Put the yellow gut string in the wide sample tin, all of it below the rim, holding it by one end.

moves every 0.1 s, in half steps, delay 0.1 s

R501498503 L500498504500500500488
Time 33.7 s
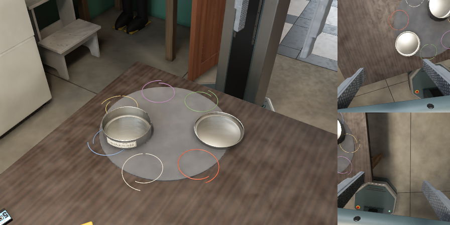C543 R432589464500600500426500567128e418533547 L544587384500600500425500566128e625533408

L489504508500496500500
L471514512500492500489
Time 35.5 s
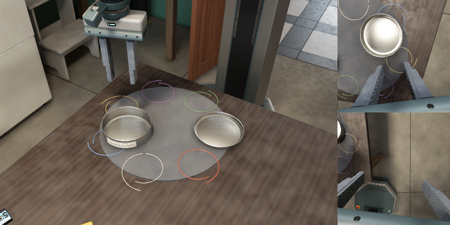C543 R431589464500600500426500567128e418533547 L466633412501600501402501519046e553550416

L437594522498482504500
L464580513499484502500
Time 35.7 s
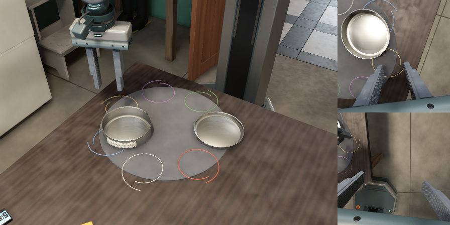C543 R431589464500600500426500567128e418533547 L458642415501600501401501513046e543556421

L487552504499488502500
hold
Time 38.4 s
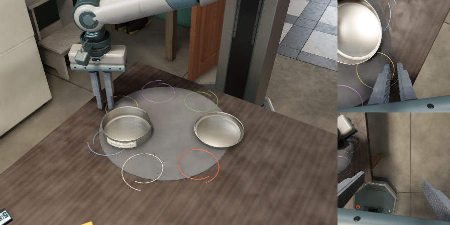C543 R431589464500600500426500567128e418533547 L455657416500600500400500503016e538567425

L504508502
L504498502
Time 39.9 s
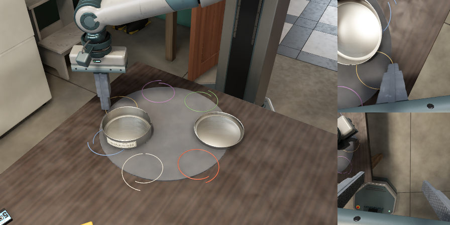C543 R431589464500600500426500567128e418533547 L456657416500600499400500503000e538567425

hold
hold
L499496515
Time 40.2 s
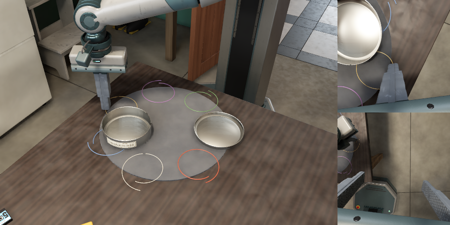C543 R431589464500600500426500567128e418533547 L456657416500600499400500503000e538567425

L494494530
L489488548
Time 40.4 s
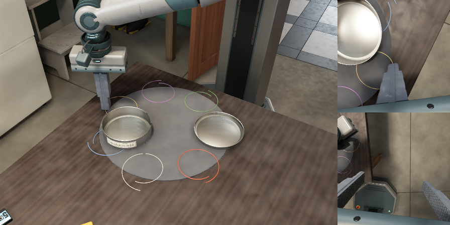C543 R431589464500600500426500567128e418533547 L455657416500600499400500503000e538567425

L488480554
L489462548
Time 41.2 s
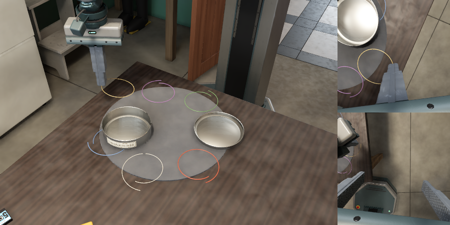C543 R431589464500600500426500567128e418533547 L454642422499600500400499503000e539558424

L536502402501502498500
L535508405
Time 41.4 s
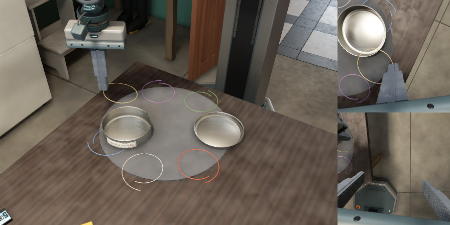C543 R431589464500600500426500567128e418533547 L457640413499600500400499503000e541558422

L533508413500500500500
L526504430
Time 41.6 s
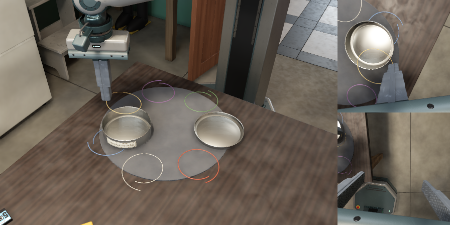C543 R431589464500600500426500567128e418533547 L460641404500600501400500504000e542559422

L520502447
L512500472
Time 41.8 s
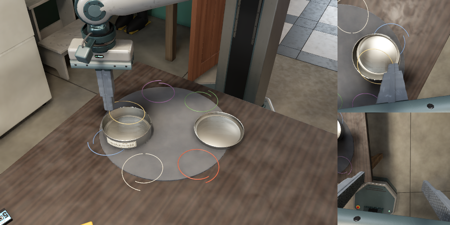C543 R431589464500600500426500567128e418533547 L462642397500600501400500503000e543560421

hold
hold
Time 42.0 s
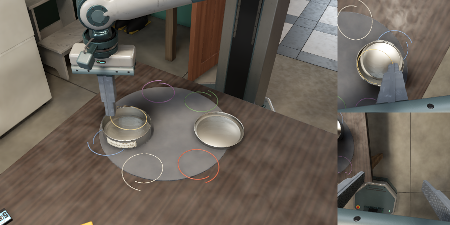C543 R432589464500600500426500567128e418533548 L463642393500600501400500503000e544561421

hold
hold
hold
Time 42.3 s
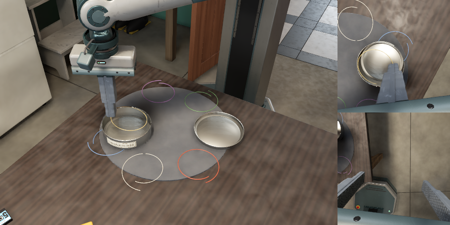C543 R431589464500600500426500567128e418533547 L463642393500600501400500503000e544561421

L504510505
L505524507
L506540505
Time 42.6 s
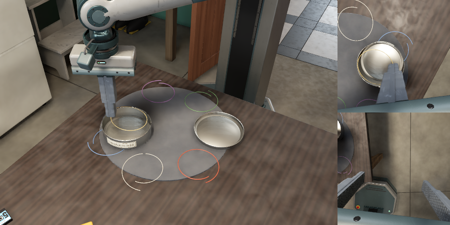C543 R431589464500600500426500567128e418533547 L463643393500600500400500503000e544561421

L503548504
L504544502
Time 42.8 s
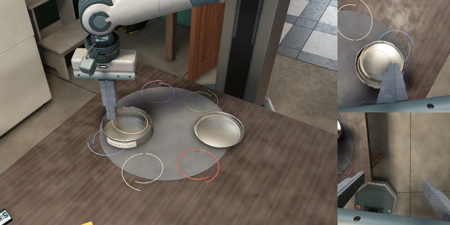C543 R431589464500600500426500567128e418533547 L464646394500600501400500503000e544563421

L504536502
L504528502
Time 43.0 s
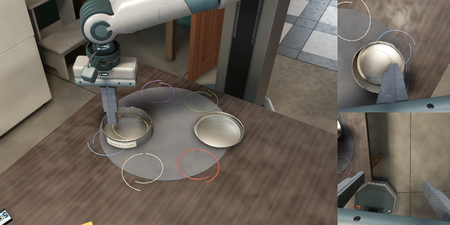C543 R431589464500600500426500567128e418533547 L464651394500600501400500503000e543566421

L504522502
hold
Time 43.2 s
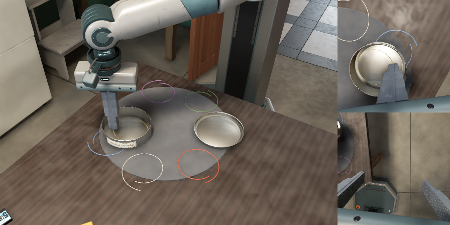C543 R431589464500600500426500567128e418533547 L464654394500600501400500503000e543567422

L502504501
hold
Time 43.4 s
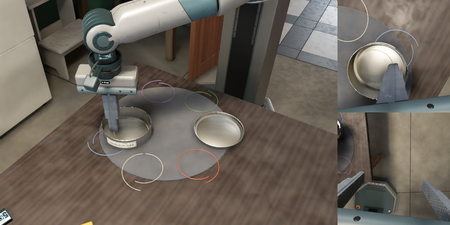C543 R431589464500600500426500567128e418533547 L464656394500600501400500503000e543569422

hold
L503498504
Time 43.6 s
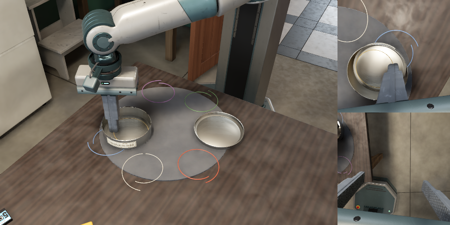C543 R431589464500600500426500567128e418533547 L464656394500600500400500503000e542569422

L503498504500500500511
hold
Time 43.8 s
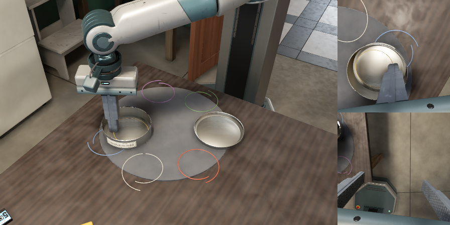C543 R431589464500600500426500567128e418533547 L464656394500600500400500503000e542569422

hold
hold
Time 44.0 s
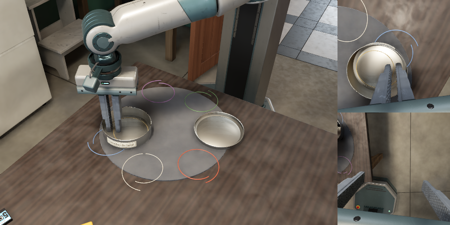C543 R431589464500600500426500567128e418533547 L464656394500600501400500503011e542569422

L504496502
L504484502
L504466502
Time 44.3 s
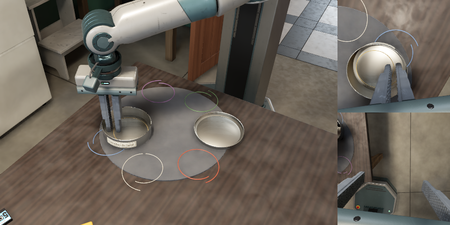C543 R431589464500600500426500567128e418533547 L464656394500600501400500503011e542569422

L502442501
L503422504500500500539
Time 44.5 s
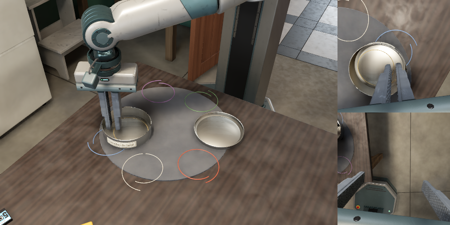C543 R431589464500600500426500567128e418533547 L464652394500600500400500503011e543567422

L508406511
L514402521
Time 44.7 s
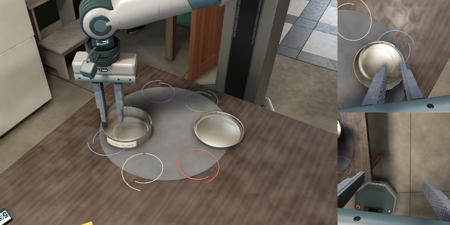C543 R431589464500600500426500567128e418533547 L464645394500600500400500503043e544564421

L522408531
L527420539e533446483
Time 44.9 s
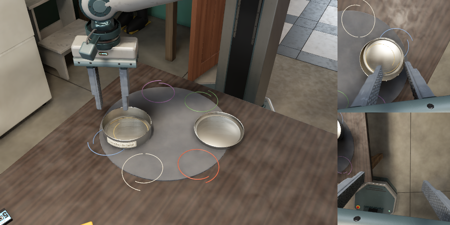C543 R431589464500600500426500567128e418533547 L465636396500600500400500503050e546558419

L526440538
L520458531
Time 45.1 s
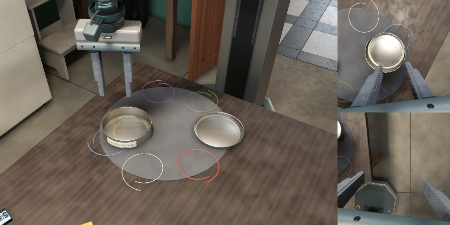C543 R431589464500600500426500567128e418533547 L467630399500600500400500504050e550553417

L512478520
L506488510
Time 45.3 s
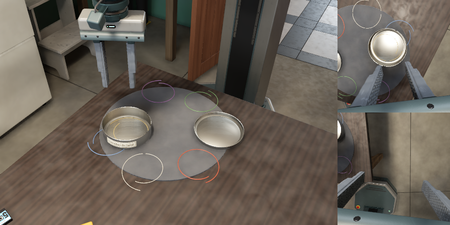C543 R432589464500600500426500567128e418533547 L469626402500600500400500503050e553549415

hold
hold
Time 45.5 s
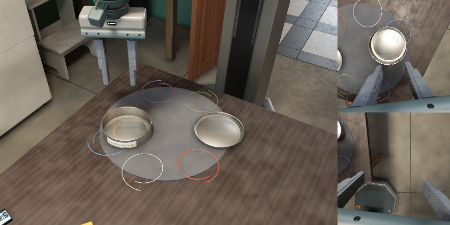C543 R431589464500600500426500567128e418533547 L469626402500600500400500503050e553549415

hold
hold
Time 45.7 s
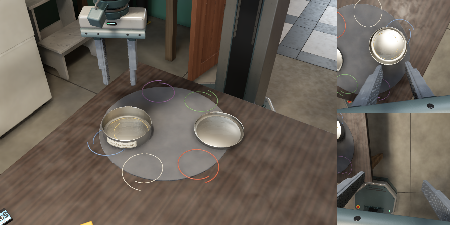C543 R431589464500600500426500567128e418533547 L469626402500600500400500503050e553549415

hold
hold
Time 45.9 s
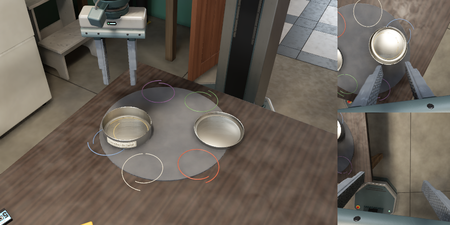C543 R432589464500600500426500567128e418533547 L469626402500600500400500503050e553549415

hold
hold
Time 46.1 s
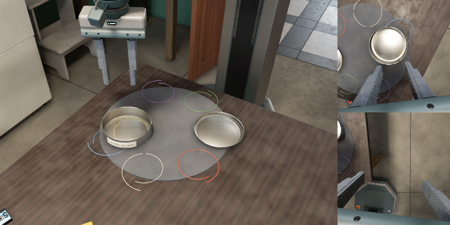C543 R431589464500600500426500567128e418533547 L469626402500600501400500503050e553549415

hold
hold
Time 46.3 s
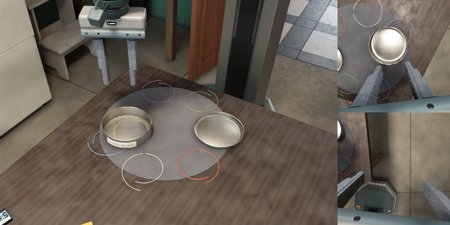C543 R431589464500600500426500567128e418533547 L469626402500600501400500503050e553549415

done
